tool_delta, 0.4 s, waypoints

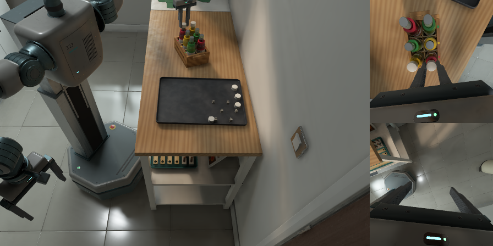R -403 790 289, 0 100 0, -45 0 -90, 128. L 27 892 1400, 0 100 0, -90 0 -44, 32. Base. Camera 1941, 3 80 59, 100 -4 0

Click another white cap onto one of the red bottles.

R500500500500500500500 L501500504500500500511 B500500500
